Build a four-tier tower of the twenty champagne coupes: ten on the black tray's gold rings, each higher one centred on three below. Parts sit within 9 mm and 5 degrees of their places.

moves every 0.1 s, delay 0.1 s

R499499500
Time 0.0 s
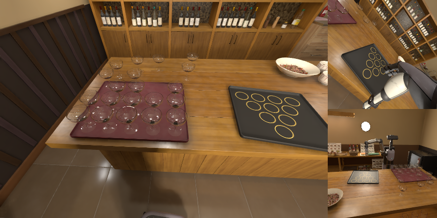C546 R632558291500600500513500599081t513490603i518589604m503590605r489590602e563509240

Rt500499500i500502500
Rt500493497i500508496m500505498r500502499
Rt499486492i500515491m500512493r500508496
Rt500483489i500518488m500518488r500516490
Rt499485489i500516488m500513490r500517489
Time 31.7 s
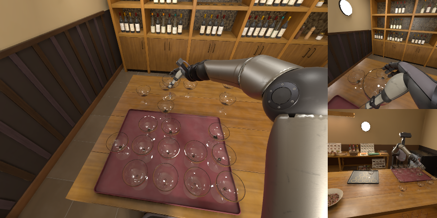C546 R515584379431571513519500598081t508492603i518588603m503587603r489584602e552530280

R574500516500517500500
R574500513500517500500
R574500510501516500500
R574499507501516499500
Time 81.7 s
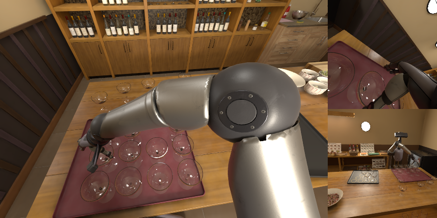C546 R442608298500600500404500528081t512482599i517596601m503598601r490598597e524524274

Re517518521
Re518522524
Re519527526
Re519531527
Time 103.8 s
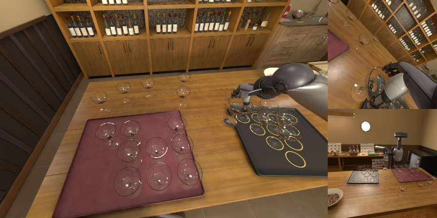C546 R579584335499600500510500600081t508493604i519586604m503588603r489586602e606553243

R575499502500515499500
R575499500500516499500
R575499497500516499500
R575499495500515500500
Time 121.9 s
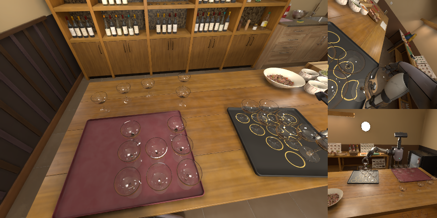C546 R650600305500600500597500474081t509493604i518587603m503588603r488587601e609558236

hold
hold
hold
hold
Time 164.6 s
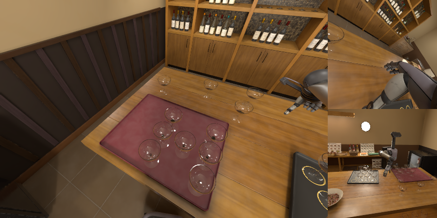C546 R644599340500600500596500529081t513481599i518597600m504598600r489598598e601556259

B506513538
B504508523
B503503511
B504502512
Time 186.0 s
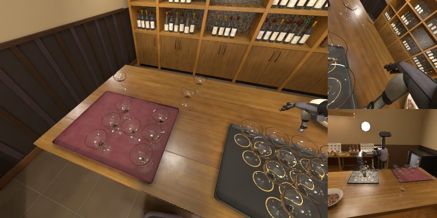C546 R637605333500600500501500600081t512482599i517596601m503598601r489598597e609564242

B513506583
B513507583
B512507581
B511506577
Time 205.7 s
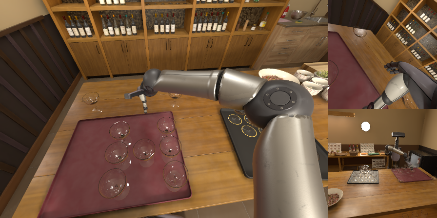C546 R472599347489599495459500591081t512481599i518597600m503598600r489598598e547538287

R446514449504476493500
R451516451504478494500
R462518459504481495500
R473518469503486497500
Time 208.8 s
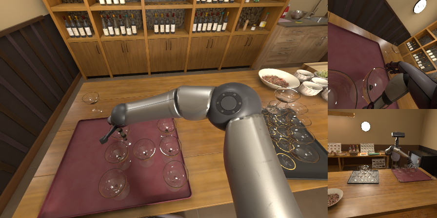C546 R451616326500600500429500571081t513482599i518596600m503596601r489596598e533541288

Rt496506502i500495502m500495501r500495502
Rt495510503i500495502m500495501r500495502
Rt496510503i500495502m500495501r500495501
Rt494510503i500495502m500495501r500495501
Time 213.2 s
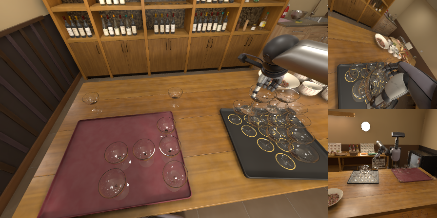C546 R600575344500600500589500545081t507492603i518586604m503589602r489586601e586529257

R568496482500524499500e508510504
R556499484500520499500
R542502487500515499500
R524502492500509499500
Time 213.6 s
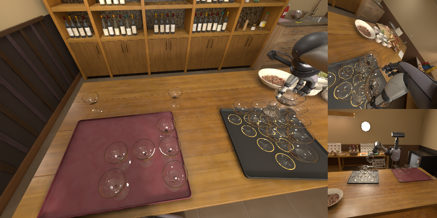C546 R619574339500600500597500523081t507492603i518586604m503589602r489586601e588531257

R511501495
hold
hold
hold
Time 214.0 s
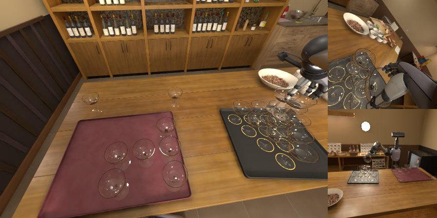C546 R626575337500600500599500516081t507492603i518586604m503589602r489586601e588532258

hold
hold
hold
R497498499
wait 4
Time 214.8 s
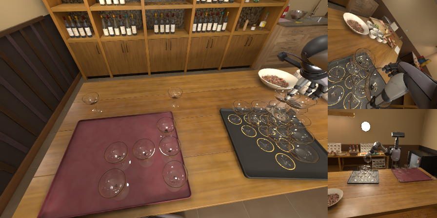C546 R625575337500600500599500516081t507492603i518586604m503589602r489586601e588532258

R497506501500500499500
R496513502500500498500
R497521503
R499524503500500498500
R501524504
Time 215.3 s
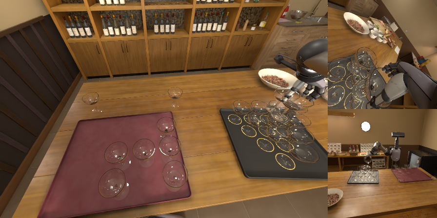C546 R625578338502600500599498516081t507492603i518586604m503589602r489586601e588533258

R501523504
R501519503
R500515502
R500510501
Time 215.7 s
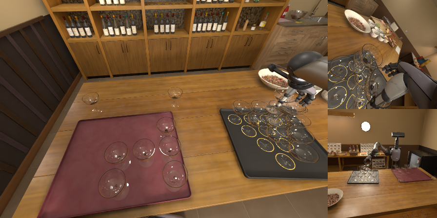C546 R626587339502600500599498516081t507492603i518586604m503589602r489586601e589535260

R500506500e503506502
R499502500
hold
hold
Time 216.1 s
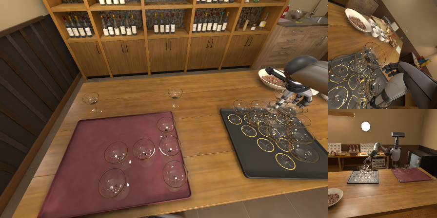C546 R626589340503600500599497516081t507492603i518586604m503589602r489586601e589536261

hold
Rt500507501i500498500m500498500r500498500
Rt500499500i500499500m500499500r500499500
R499499499i500501500m500502499r500501500
R500498500t500497499i500503500m500503498r500503500
R500497500t500498499i500504500m500504497r500504500
R500494500t501493497i500509497m500510495r500510496
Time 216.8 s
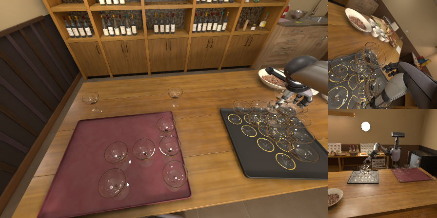C546 R626589340502600500599498516081t507489603i518588604m503591601r488588601e589536261

R498488500t502491496i500509495m500510496r501509496
R494482500t502493497i499506496m500507498
R485480501500498500500t502497498i500505496m500502501
R474480503500495500500m500498503
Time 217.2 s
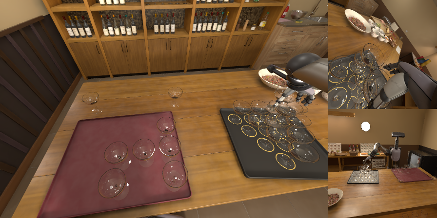C546 R626586340502600500599498516081t509481599i518595602m503601597r489598598e589535261

R457486506500489500500t501500500i500504497m500497503
R443491507499483500500t501500500e494487492
R433496507499478500500t503500500e495487491
R428499506499475500500m500499501e496489491
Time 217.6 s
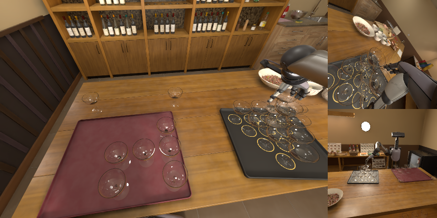C546 R615582342502600500597498525081t510481599i518596601m503598600r489598597e586531259

R426503504499474500500e495489493
R425506502500474501500e494491495
R425508500500474501500e493492497
R426510498500474501500e492493499
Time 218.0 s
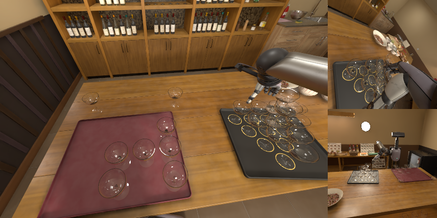C546 R593582344503600500587498550081t513481599i517596601m503598601r489598597e585528257

R426510496499474501500e492493501
R426510494499474501500e491494503
R426510492499474501500e490494505
R427511491500474501500e488495506
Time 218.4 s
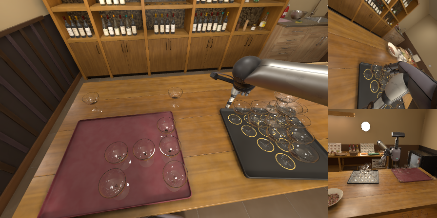C546 R570586343502600500569498572081t513481599i517596601m503597601r489598597e582526257

R427511489500474501500e487495508
R427511487500474501500e486495509
R427510485499474500500e484495511
R427510483499474500500e482496512
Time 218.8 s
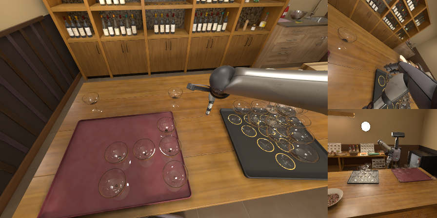C546 R548589340502600500546499589081t513481599i517596601m503597601r489598597e578524259

R428510482499474500500e481497512
R428511480500474501500e480497513
R429511478500474501500e478497514
R430511477500474501500e477498514
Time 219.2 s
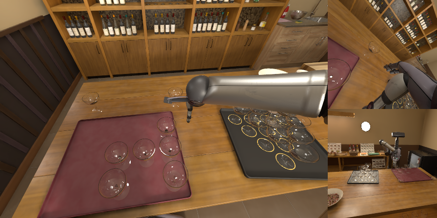C546 R522593334502600500516499599081t513481599i517596601m503597601r489598597e570522264

R430510475499474501500e475499515
R431511473499474501500e473500515
R432510471499474501500e472500515
R433511470500474501500e470501515
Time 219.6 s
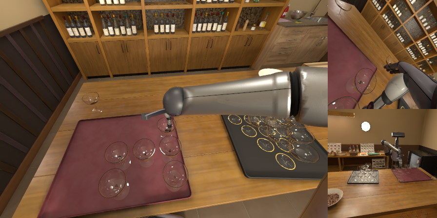C546 R501596326502600500488500599081t513481599i517596601m503597601r489598597e562521269

R433511468500475501500e469502515
R434511467500474501500
R435511465500474501500
R436512464500474501500
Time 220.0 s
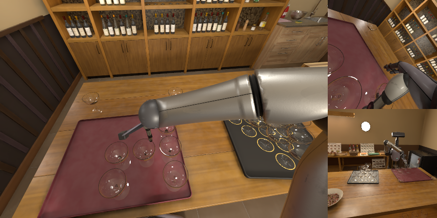C546 R480600317501600500461500592081t513481599i517596601m503597601r489598597e552522273

R439515463500475501500
R443518463499476501500e464511514
R453517469499480501500e470512512
R465515476499484501500e477511510
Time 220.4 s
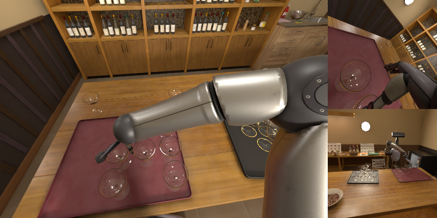C546 R461605305500600500438500578081t513481599i517596601m503597601r489598597e540525277

R479509485500490501500e486507505
hold
hold
hold
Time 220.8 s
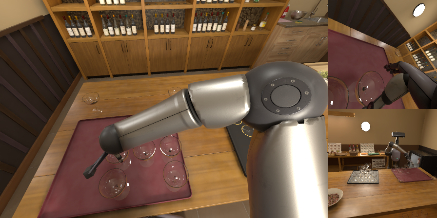C546 R455608301500600500430500571081t513481599i517596601m503597601r489598597e537526278

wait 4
R501500500
hold
hold
hold
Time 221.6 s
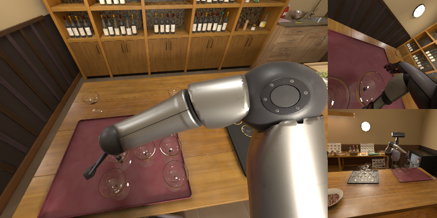C546 R455608300500600500429500571081t513481599i517596601m503597601r489598597e537526279

R500500500
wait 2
R500503500
R500507500
R500515499
R500520500
R500521500
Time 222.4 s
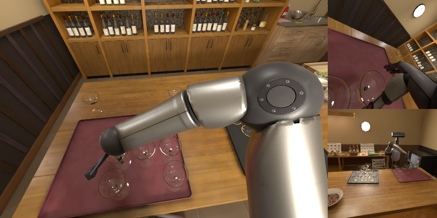C546 R455610301500600500429500571081t513481599i517596601m503597601r489598597e536527279

R499518499
hold
R500505499
hold
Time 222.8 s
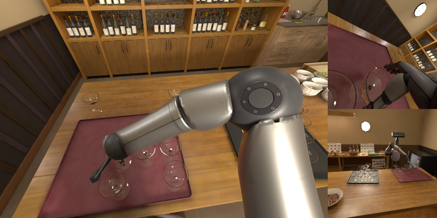C546 R455616300500600500429500571081t513481599i517596601m503597601r489598597e534529281

hold
R500500500
hold
Rt502501501i501496502m500495501r500495502
Rt502507503i501495502r499495502
Rt499507503m500495501r499495502
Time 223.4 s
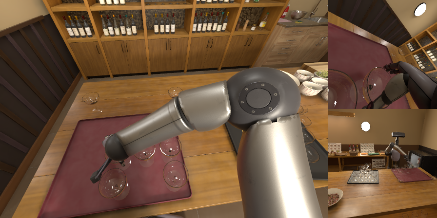C546 R455616301500600500429500571081t514482599i518594602m503595601r489596598e534529281

Rt496506503i500496502m500495501r499495502
Rt494510503i500495502m500495501r500495502
Rt496510503i500495502m500495501r500495501
Rt495513503i500497501m500495501r500495501
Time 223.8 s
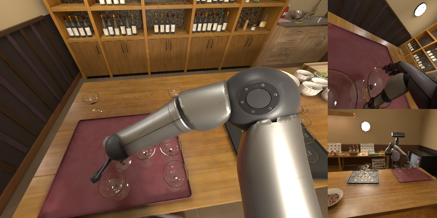C546 R455616301500600500429500571081t509490603i518589604m503589603r489589601e533529281

Rt496513502i500499500m500495500r500495501
Rt498513502r500495501
Rr501495501
Rt501511502i500498501m500494501
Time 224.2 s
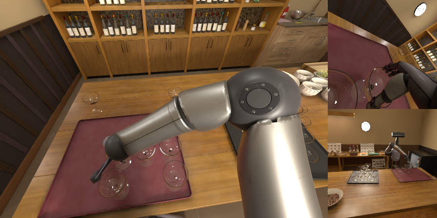C546 R455616301500600500429500571081t507492603i518589604m503589602r488587601e534529281

hold
Rt501511503
hold
R500499500
R499493500
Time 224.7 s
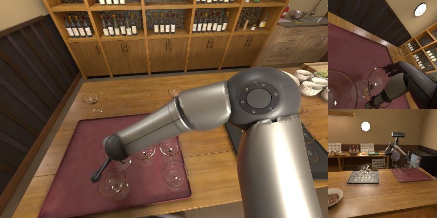C546 R455616301499600500429500571081t509491603i519589604m503589603r489586601e534529281

R499484500
R500467501500503500500e511487490
R503451501500506500500e517482485
R505437501500510500500e521479482
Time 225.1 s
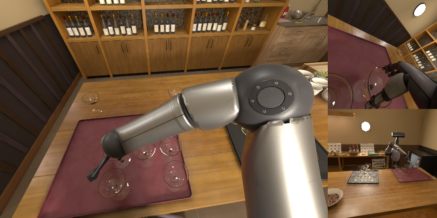C546 R455609301500600500431500573081t509491603i519590604m503589603r489586601e536526278

R508431502500512500500e522480480
R510435502500512499500e521483481
R514444504500511499500e520486484
R522460507500510499500e524490487
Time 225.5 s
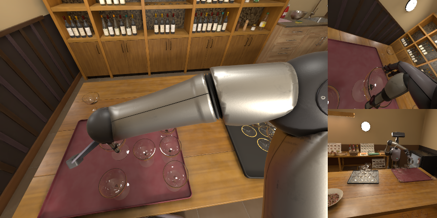C546 R457590302500600500440500580081t509491603i519590604m503589603r489586601e541521274

R533473512500510500500e530494489
R547485518500512500500e538498490
R559490522500513500500
R566493525500514500500
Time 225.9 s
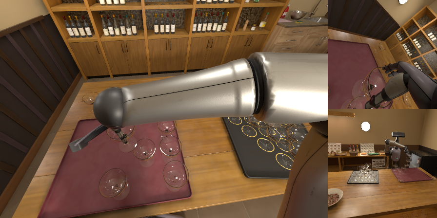C546 R468582306500600500450500586081t509491603i519590604m503589603r489586601e550519270

R569494526500515500500
R570494526500515500500e549509484
R570494526500515499500e547511484
R570494526500515499500e544514484
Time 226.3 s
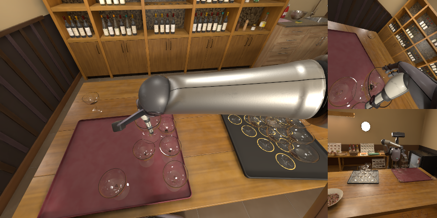C546 R489580314499600500464499593081t509491603i519590604m503589603r489586601e565520265

R570494526500515499500e540514483
R569494526500515499500e537515482
R569494525500515499500e534516483
R569494525500515500500e531517484
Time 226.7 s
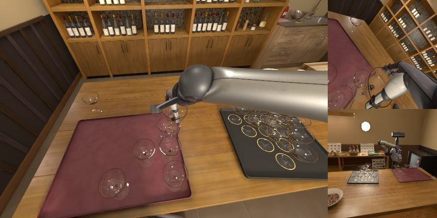C546 R511578322500600500479500598081t509491603i519590604m503589603r489586601e579525260

R569494526500515500500e528517485
R569494526500515499500e524516487
R569494526500516499500e520515489
R569494526500516499500e517514490
